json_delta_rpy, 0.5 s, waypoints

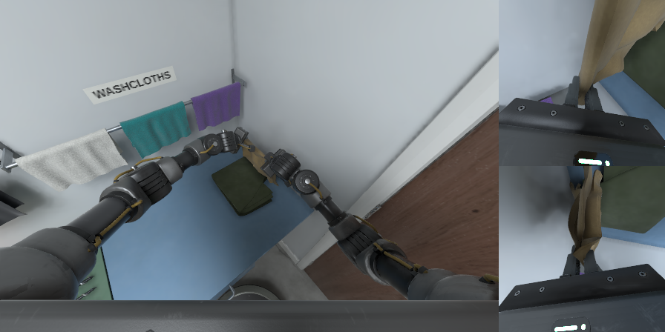R 649 -85 1025, 72 16 -68, -56 71 -42, 9. L 785 26 1027, 74 -30 -60, -40 52 -76, 12. Base. Head 0 50. Camera 127 0 1621, 64 0 -77, 0 -100 0

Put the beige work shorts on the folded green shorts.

{"right": {"position": {"x": -87.9, "y": 109.2, "z": -122.3}, "rotation": {"roll": 3.0, "pitch": 4.4, "yaw": -0.5}, "grip": 0.05}, "left": {"position": {"x": -85.9, "y": 112.6, "z": -123.2}, "rotation": {"roll": 2.5, "pitch": 2.9, "yaw": -0.7}, "grip": 0.05}, "base": {"forward": 0.2, "left": 0.0, "turn_left": 0.0}}
